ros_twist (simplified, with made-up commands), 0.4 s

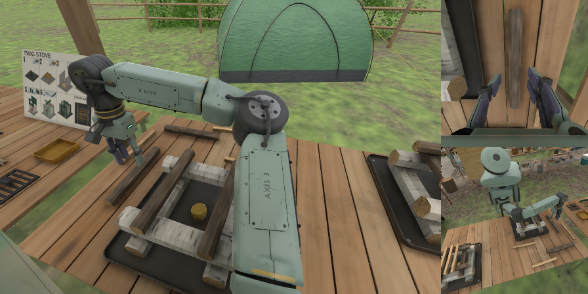R 449 476 79, 0 0 -100, -21 98 0, 51. Base. Camera 230 42 458, 67 38 -64, 49 -87 0

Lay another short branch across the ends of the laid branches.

twist: {linear: {x: -0.001, y: 0.002, z: -0.045}, angular: {x: 0.00, y: 0.00, z: 0.00}}
gripper: {position: 0.051}
cmd_vel: {linear: {x: 0.000, y: 0.000}, angular: {z: 0.000}}
